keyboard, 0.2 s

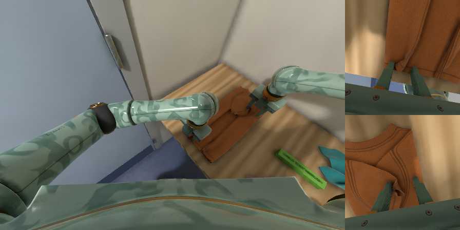R 383 486 310, 7 99 8, 60 2 -80, 44. L 77 487 189, -1 100 1, 60 1 -80, 36. Base. Camera 514, 0 87 50, 100 0 0

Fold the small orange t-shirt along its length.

R> d8 r1 s12 k1 l1 L> d6 s8 k1 l1
